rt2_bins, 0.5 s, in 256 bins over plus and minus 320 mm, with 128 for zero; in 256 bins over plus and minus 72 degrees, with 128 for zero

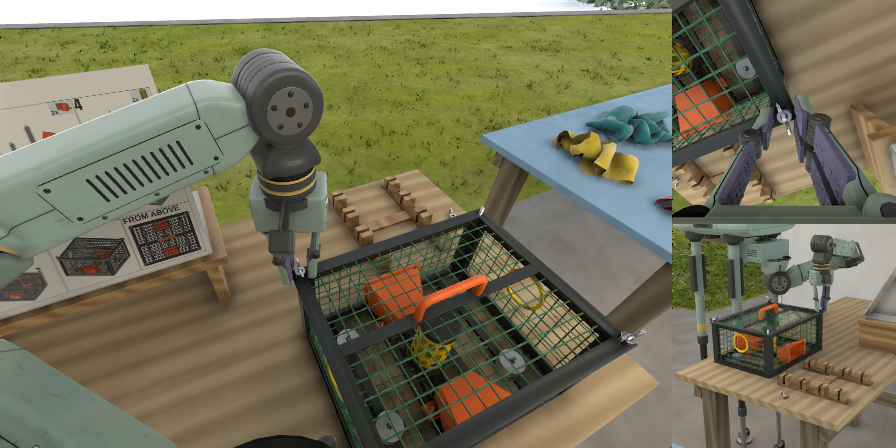R 520 -105 186, 0 -1 -100, 43 90 -1, 22. Base. Head -24 44. Camera 231 -33 552, 66 -29 -69, -41 -91 0

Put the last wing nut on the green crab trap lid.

0 128 128 128 128 128 128 170 128 128 128 128 128
